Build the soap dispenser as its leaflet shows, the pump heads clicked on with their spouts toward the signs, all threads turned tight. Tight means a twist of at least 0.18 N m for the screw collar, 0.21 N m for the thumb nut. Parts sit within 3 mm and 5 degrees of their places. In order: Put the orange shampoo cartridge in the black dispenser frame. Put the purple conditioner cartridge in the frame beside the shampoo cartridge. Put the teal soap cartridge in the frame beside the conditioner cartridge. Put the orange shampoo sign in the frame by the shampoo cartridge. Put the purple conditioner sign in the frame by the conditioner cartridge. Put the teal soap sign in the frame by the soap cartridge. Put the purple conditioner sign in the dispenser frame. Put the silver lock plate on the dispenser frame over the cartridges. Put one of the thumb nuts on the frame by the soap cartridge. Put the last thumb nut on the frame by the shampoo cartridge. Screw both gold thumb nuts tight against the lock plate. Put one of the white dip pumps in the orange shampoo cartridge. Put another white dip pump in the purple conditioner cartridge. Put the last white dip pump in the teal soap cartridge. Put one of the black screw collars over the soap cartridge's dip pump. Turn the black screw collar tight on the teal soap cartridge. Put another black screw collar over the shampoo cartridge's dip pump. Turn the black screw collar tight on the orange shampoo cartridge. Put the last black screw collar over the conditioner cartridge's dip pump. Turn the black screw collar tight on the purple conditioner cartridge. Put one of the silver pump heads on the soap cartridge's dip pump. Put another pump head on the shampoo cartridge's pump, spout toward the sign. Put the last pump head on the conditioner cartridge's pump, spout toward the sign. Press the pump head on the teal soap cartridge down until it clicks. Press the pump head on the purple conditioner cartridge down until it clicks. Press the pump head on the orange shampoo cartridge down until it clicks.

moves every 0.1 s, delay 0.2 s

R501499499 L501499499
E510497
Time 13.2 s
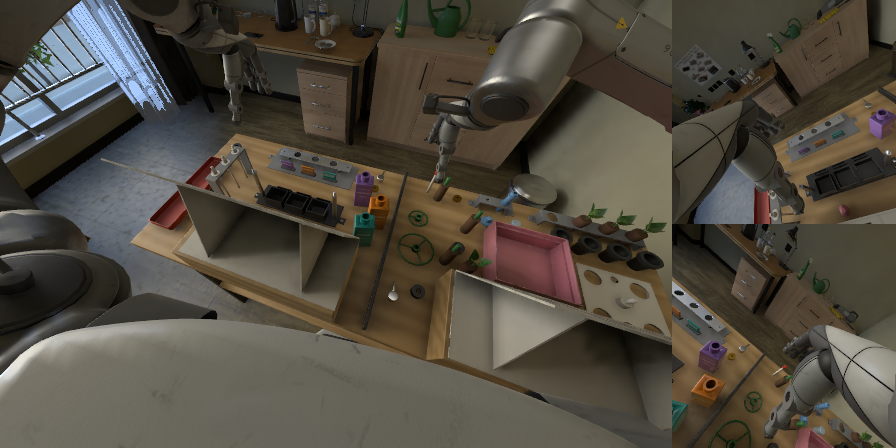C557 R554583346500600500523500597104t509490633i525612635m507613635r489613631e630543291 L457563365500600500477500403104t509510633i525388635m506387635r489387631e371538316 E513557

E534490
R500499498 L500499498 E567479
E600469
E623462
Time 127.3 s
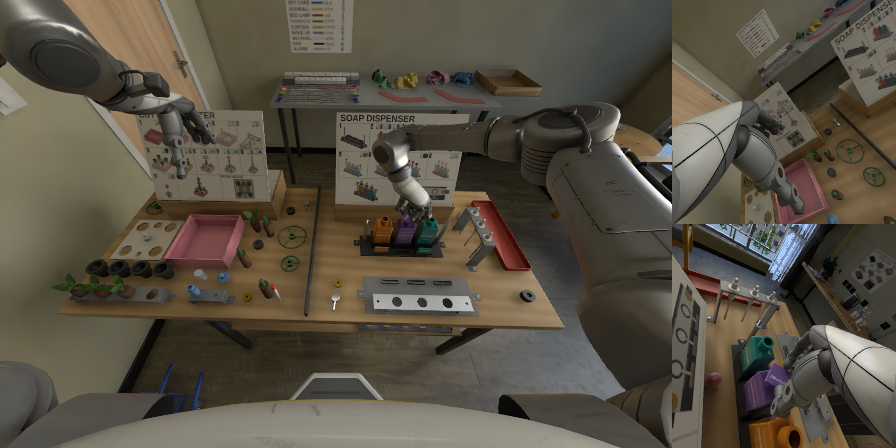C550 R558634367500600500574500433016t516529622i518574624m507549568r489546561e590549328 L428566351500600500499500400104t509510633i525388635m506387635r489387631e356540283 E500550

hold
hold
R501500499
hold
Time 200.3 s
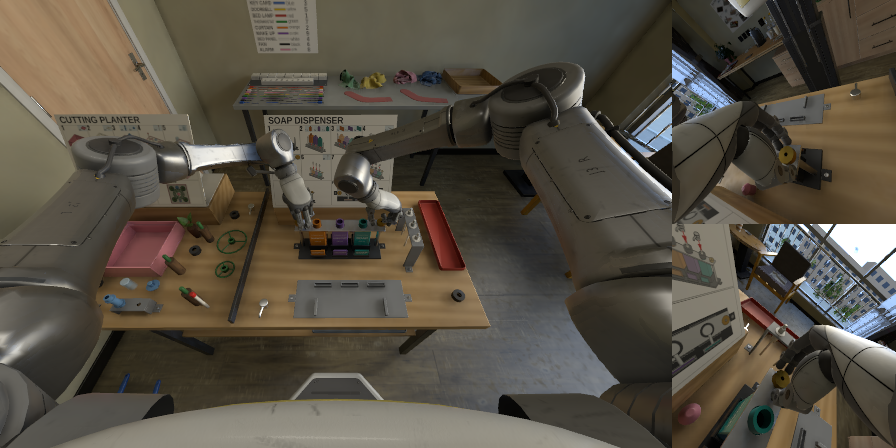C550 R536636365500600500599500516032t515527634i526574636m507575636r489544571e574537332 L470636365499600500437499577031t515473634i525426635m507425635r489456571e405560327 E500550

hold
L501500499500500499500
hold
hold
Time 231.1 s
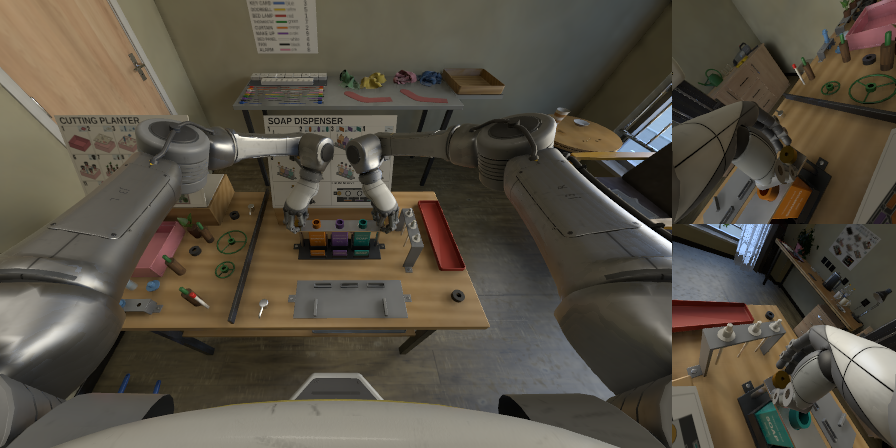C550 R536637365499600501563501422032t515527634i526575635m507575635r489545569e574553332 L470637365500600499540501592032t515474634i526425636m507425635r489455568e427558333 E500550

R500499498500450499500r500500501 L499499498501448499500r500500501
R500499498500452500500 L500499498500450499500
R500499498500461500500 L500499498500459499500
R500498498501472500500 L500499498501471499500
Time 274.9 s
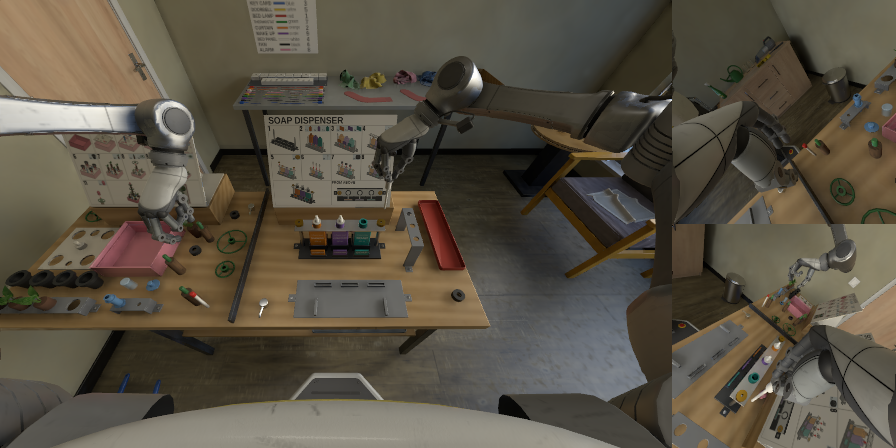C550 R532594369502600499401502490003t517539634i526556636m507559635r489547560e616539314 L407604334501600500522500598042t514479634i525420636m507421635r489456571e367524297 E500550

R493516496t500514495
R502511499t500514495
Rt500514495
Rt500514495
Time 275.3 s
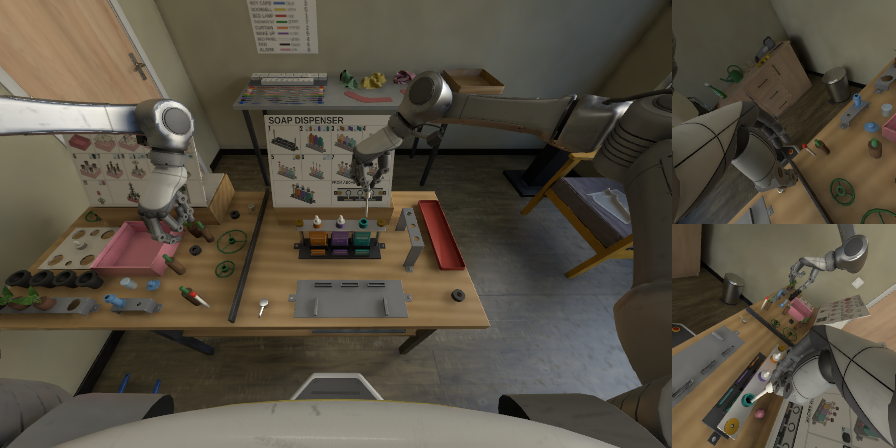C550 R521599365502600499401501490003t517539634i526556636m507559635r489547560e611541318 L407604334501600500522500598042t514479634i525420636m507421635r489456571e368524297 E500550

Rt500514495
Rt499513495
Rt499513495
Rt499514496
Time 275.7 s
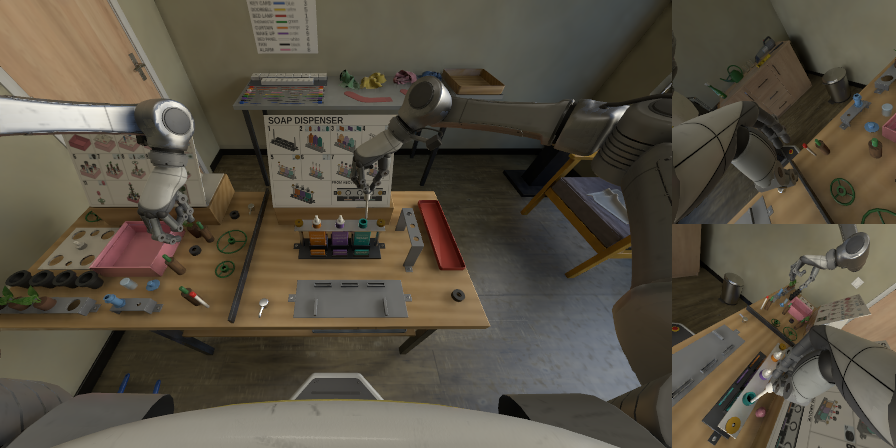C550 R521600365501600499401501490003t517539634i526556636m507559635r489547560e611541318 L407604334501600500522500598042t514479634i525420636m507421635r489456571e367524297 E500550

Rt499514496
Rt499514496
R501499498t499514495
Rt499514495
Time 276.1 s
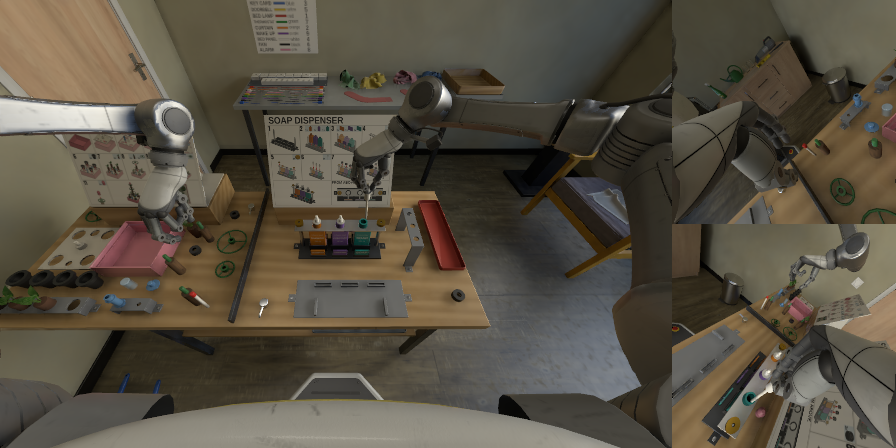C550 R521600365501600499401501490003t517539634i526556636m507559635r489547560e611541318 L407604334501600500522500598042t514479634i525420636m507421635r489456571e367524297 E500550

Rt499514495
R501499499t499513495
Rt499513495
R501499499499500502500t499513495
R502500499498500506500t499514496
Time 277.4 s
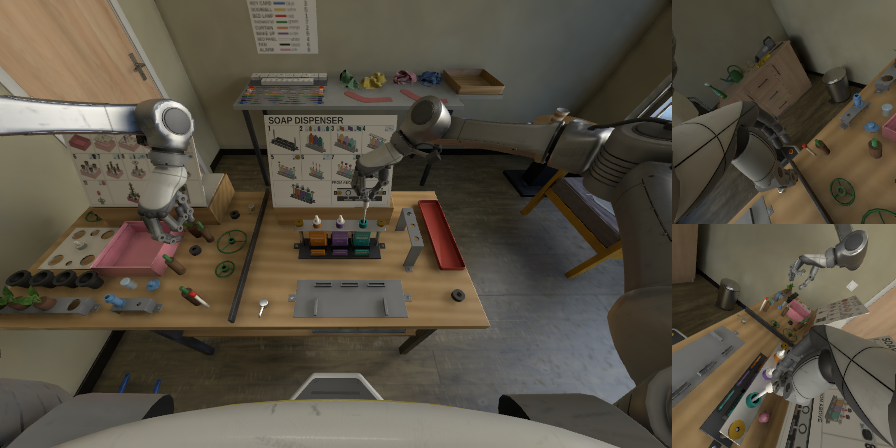C550 R522610365495600497401494491003t517539634i526556636m507559635r489547560e613550317 L407604334501600500522500598042t514479634i525420636m507421635r489456571e367524297 E500550

R501532498t498513496
R500526498t498513496
R500520499t498513496
R501515499t498514496
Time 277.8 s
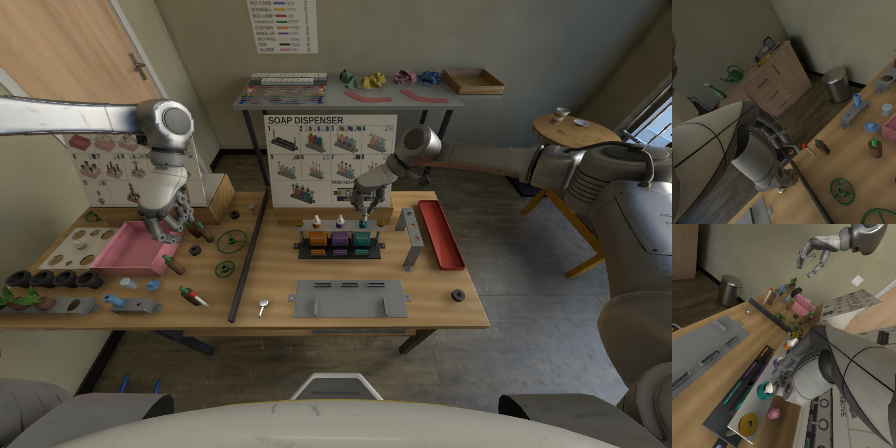C550 R522625365495600497401494491003t517539634i526556636m507559635r489547560e611559317 L407604334501600500522500598042t514479634i525420636m507421635r489456571e367524297 E500550

R501509499t498514496
R500504499t498514496
Rt498514495
R501500498t498514495
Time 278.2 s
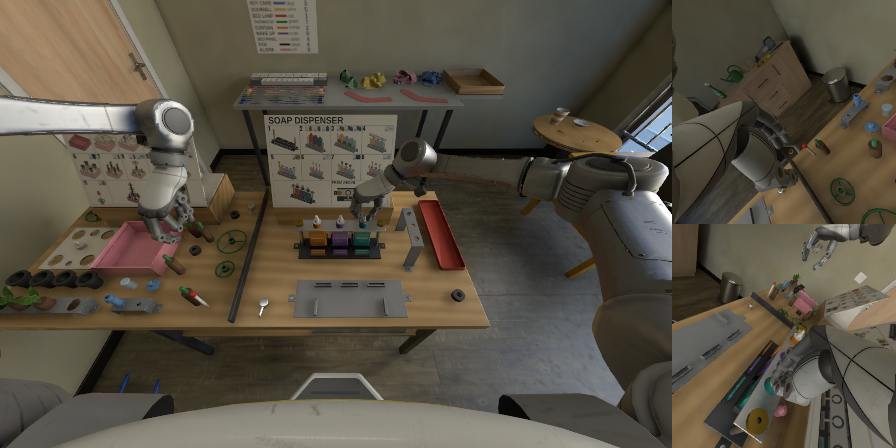C550 R522632365495600497401494491003t517539634i526556636m507559635r489547560e610563317 L407604334501600500522500598042t514479634i525420636m507421635r489456571e367524297 E500550

Rt498513495
R501500499t499507498i499496498m500496498 L500503500500503500500t500503500i500497500m500496500
Rt500500501i500499500m500499500 L497512502500510500500t499506500i500493500m500493500
Rt500499500i500501500m500501500 L492524505500520500500t499508500i500492500m500491500
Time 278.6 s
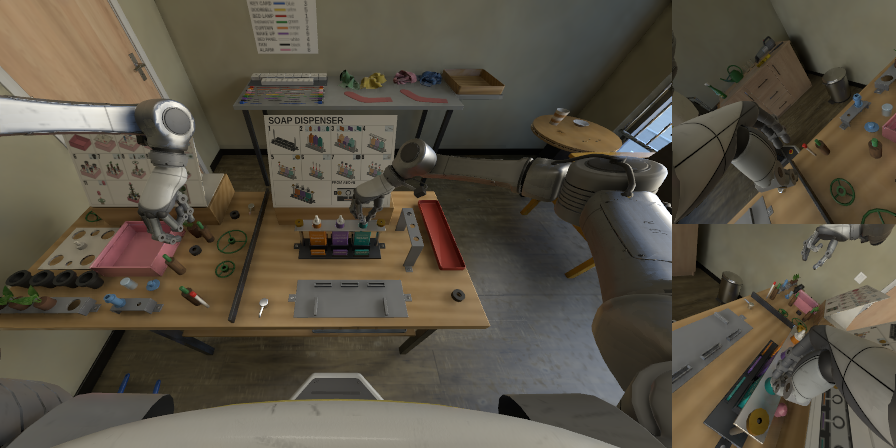C550 R522632365495600497401494491003t517539634i526556636m507559635r489547560e610563317 L407604334501600500522500598042t514479634i525420636m507421635r489456571e367524297 E500550

R501499499m500501500 L489535507501530500500i500494500
Rt500500499i500502500m500502500 L486544509501536500500
Rt500499500 L485549510501538501500e511514516
R500494499t499495500i500506500m500506500 L487551508500535501500
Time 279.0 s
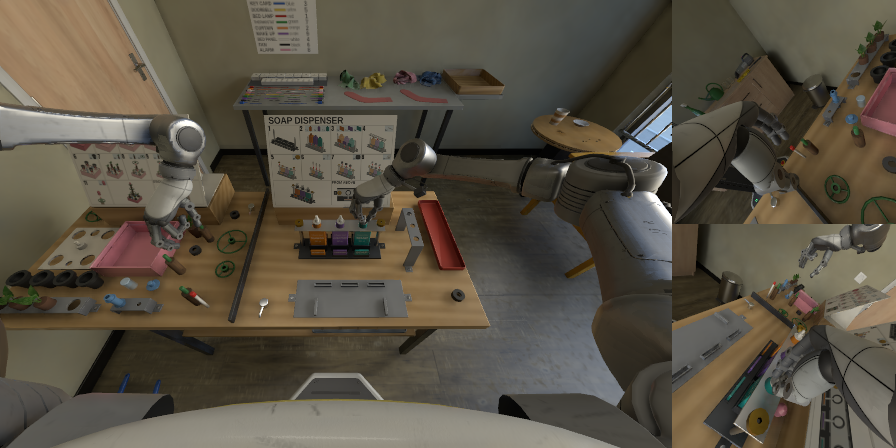C550 R522632365495600497401494491006t516537634i526557636m507560635r489547560e610563317 L403614336501600499548500588057t513486634i525413636m507412635r489456571e369527300 E500550

R500484499t499491500i501513499m500510500r500498505 L491549506501527501500
R504475497t498491500i499515499m500512500 L494542503501516500500
R512469493t499495500i499510500m500507500r500499506 L497530500501507500500
R526470487t500499500r500499506 L500517499
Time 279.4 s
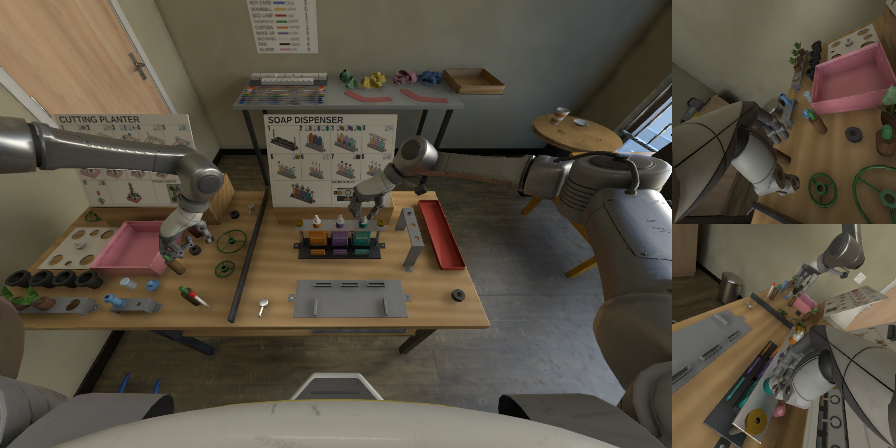C550 R521629365495600497401494491016t516532634i526563636m507566635r489546561e611561317 L398635340501600499584500555059t512487634i525412636m507411635r489456571e373534306 E500550

R542476481500500499500t500501500r500499505 L501506498
R553481477i500499500r500499504
R556483476500499499500t500501500r500499502
R555484476500499499500
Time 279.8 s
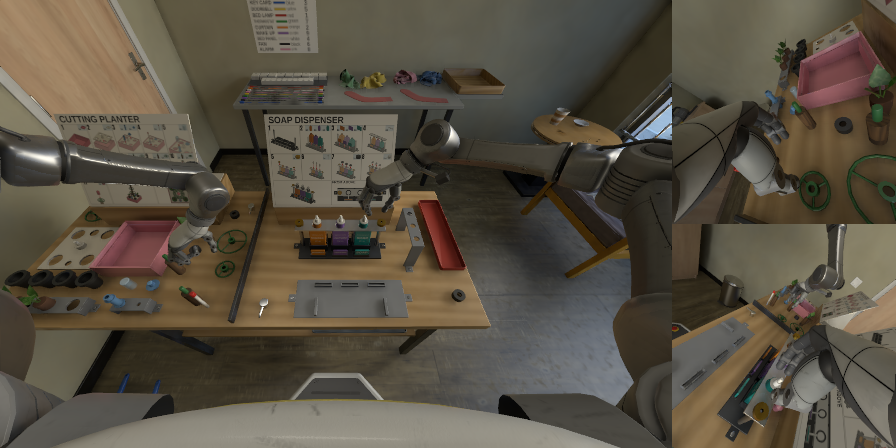C550 R532618360495600498401495491029t515528634i525573636m507573635r489544569e621553310 L397645340501600499587500550059t512487634i525412636m507411635r489456571e374539308 E500550

R554484476500500499500
R554483477500500498500
R555484476e524480460
R555483476
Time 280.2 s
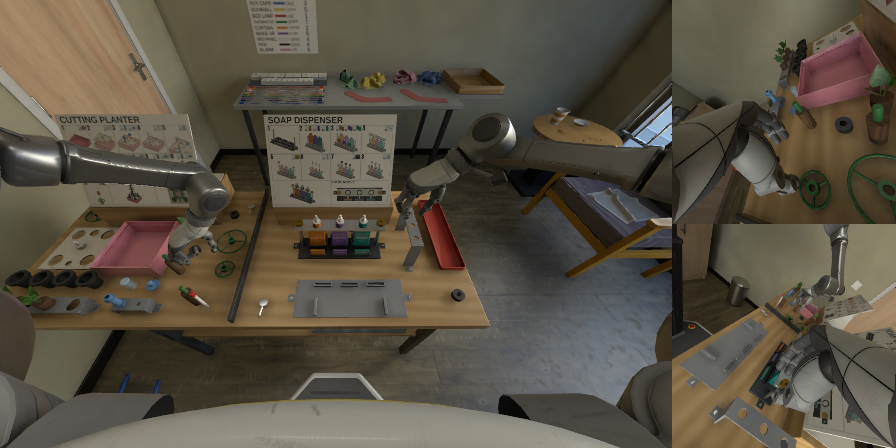C550 R555611351496600499401496491028t515529634i525573635m507573635r489543571e636546293 L397644340501600499587500550059t512487634i525412636m507411635r489456571e374539308 E500550

R554483476500500499500
R553485476500500498500
R550487478
R539494483
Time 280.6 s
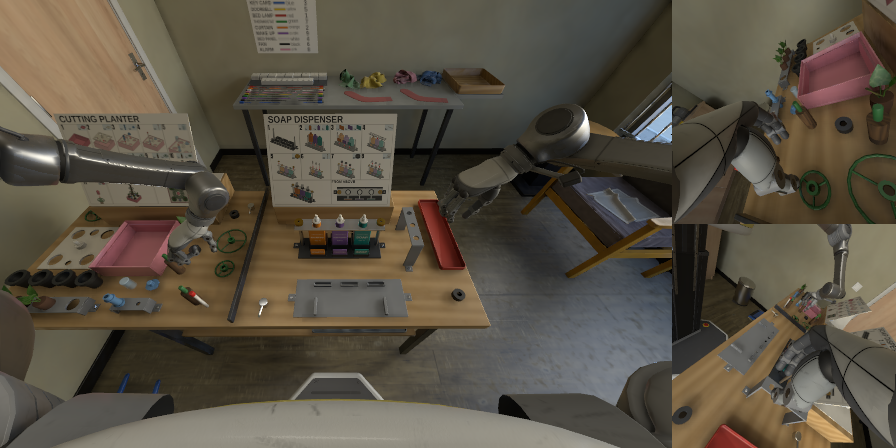C550 R578603341498600500400498490028t515529634i525573635m507573635r489543571e646537274 L397644341501600499587500550059t512487634i525412636m507411635r489456571e373539308 E500550

R524506490500500499500
R510512495
R503507498
hold
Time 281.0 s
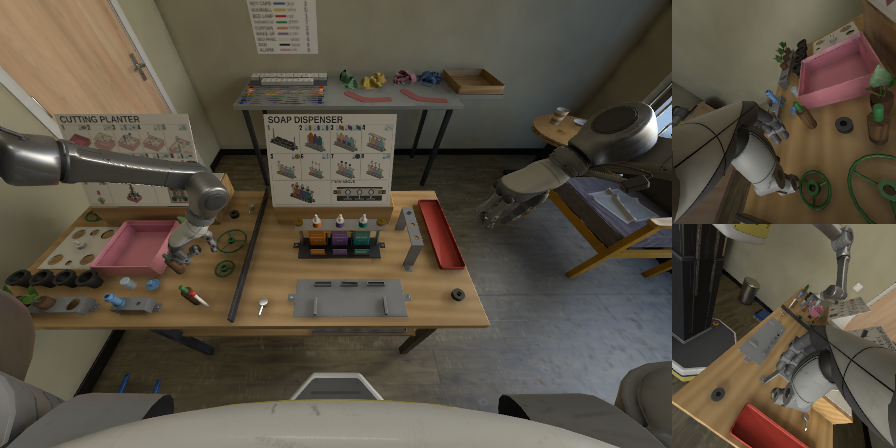C550 R595601334499600501400499491028t515529634i525572635m507573635r489543571e649533263 L397644341500600500587500550059t512487634i525412636m507411635r489456571e373539309 E500550

hold
hold
hold
R499499499
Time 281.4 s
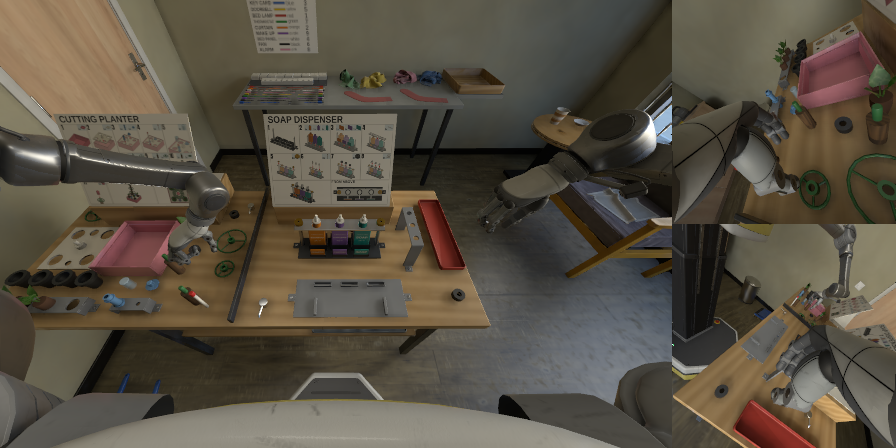C550 R596603333500600500400500491028t515529634i525572635m507573635r489543571e649533262 L397644341500600499587500550059t512487634i525412636m507411635r489456571e373539308 E500550

R498499499
R497499499
hold
hold
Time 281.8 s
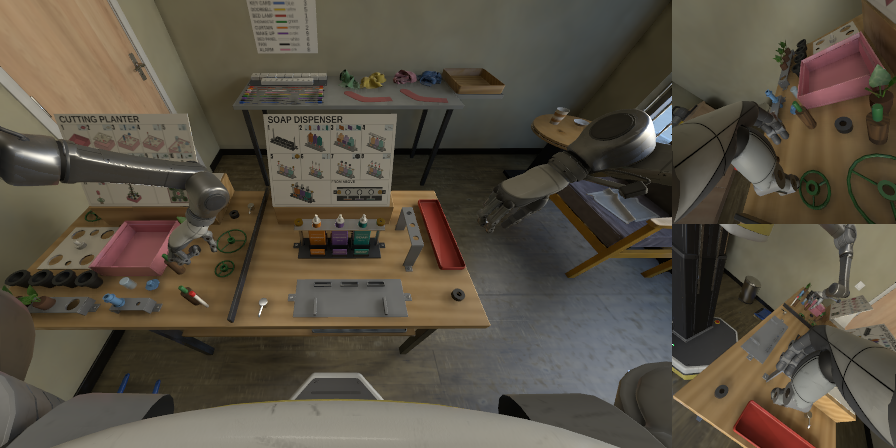C550 R595603334500600500400500491028t515529634i525572635m507573635r489543571e649533262 L397644341500600499587500550059t512487634i525412636m507411635r489456571e373539308 E500550

hold
B503500500
B513500500
B526499500
B535499501
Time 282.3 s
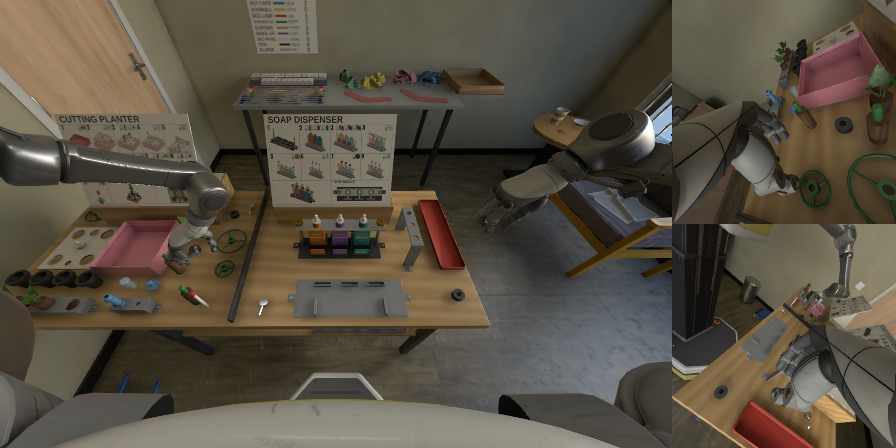C550 R595603334500600500400500491028t515529634i525572635m507573635r489543571e649533263 L397644341500600500587500550059t512487634i525412636m507411635r489456571e373539309 E500550

B538499501
B534500501
B524500501
hold
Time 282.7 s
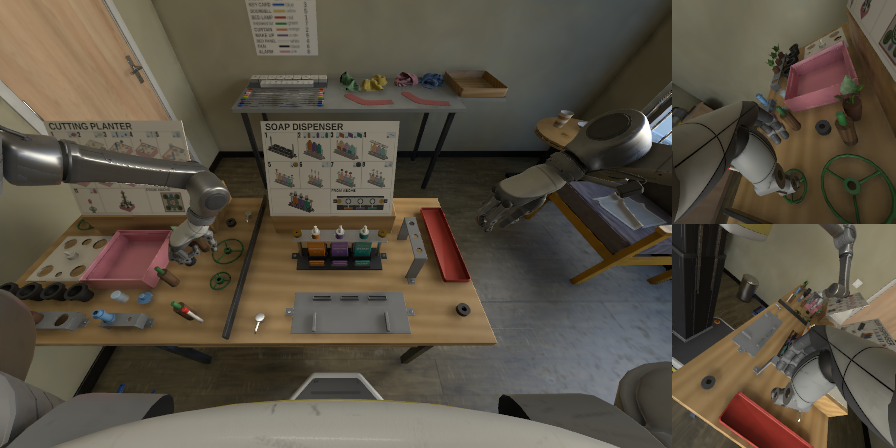C550 R595603334500600500400500490028t515529634i525572635m507573635r489543571e649533263 L397644341500600499587500550059t512487634i525412636m507411635r489456571e374540308 E500550

hold
hold
hold
hold
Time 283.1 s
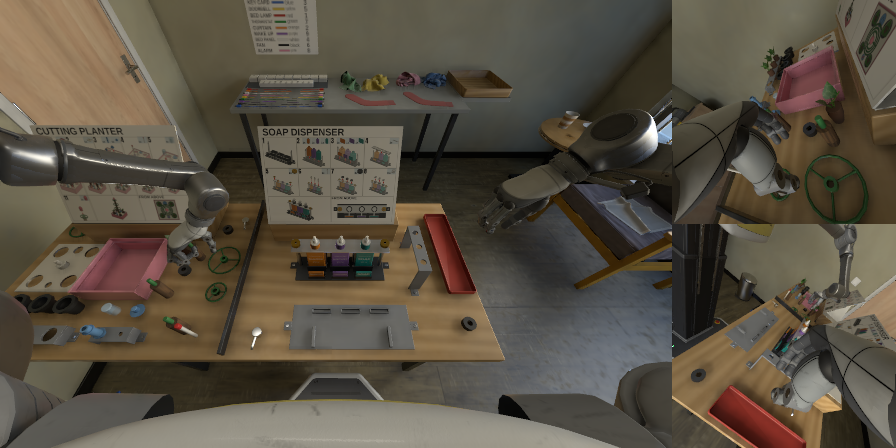C550 R595603332500600500400500490028t515529634i525572635m507573635r489543571e649532260 L397644339500600499587500550059t512487634i525412636m507411635r489456571e373539307 E500550

hold
hold
hold
hold
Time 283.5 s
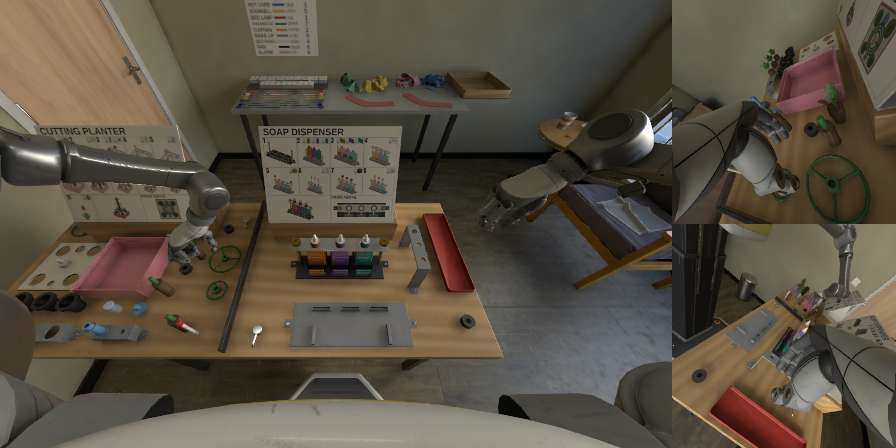C550 R595603334500600500400500491028t515529634i525572635m507573635r489543571e649533262 L397644341500600499587500550059t512487634i525412636m507411635r489456571e374539308 E500550

hold
L490502500t500498500i500502500m500502500
L479505500t501494500
L464508499t501486499i500505500m500505499r500500498
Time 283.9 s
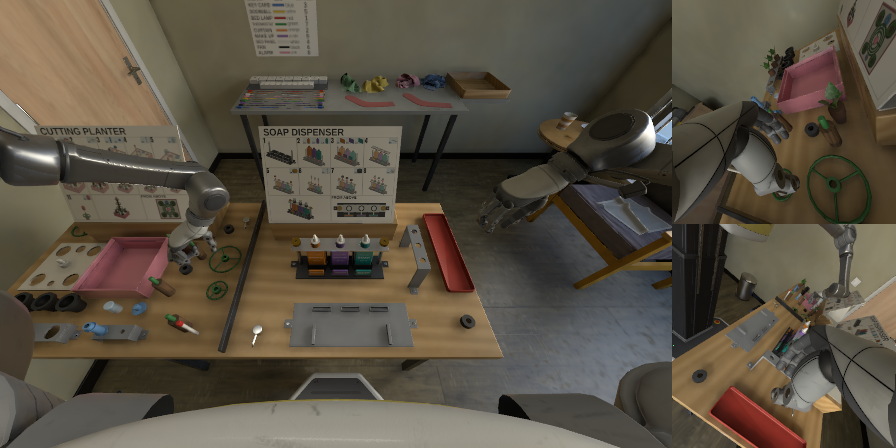C550 R595603334500600500400500491028t515529634i525572635m507573635r489543571e649533262 L397644341500600500587500550059t512487634i525412636m507411635r489456571e373539308 E500550

L454511498t500498500i500501500m500501500r500500501
L453515499501501500500t499504500r500500501
L460518499t499507500r500500501
L476520499
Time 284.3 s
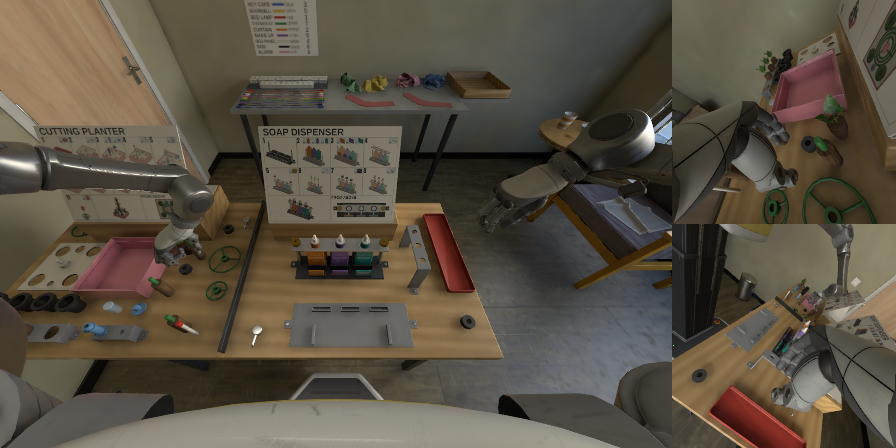C550 R595603333500600500400500491028t515529634i525572635m507573635r489543571e649533262 L383647341501600499587500550046t514477634i525415636m507415635r489456570e368540303 E500550

L493518499
L501510500
L501503499
hold
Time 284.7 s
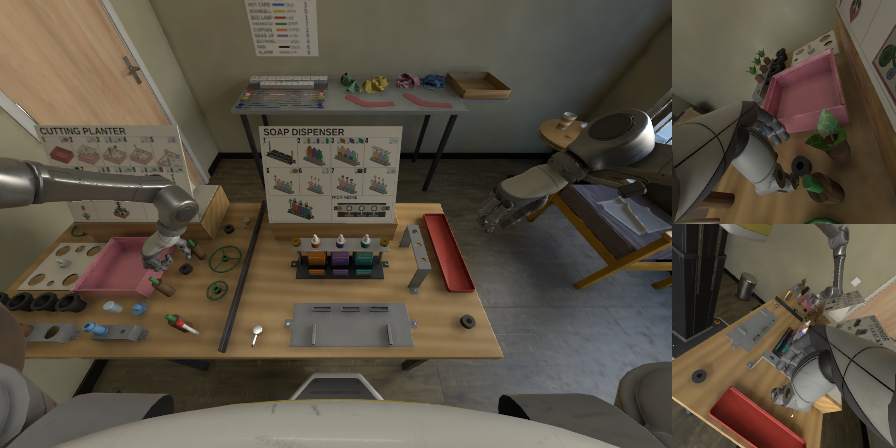C550 R595603334500600500400500491028t515529634i525572635m507573635r489543571e649533262 L372656341501600500587499549054t513484634i525414636m507414635r489456571e367545301 E500550

hold
L500506499t500498500i500502500m500502500
L501513499500500501500t501495500i500505500m500505500
L501516498m500505500
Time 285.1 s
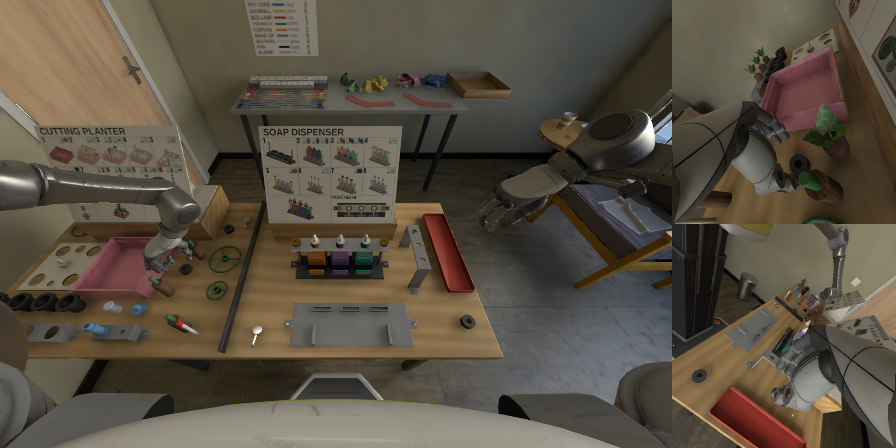C550 R595603334500600500400500491028t515529634i525572635m507573635r489543571e649533262 L372657341500600500587500549054t513484634i525414636m507414635r489456571e366545301 E500550

L501516498t501496500i500505500m500505500
L500515499t501496500i500506500m500505500
L500513499i500506500m500505500
L500507499t500497500i500506500m500505500
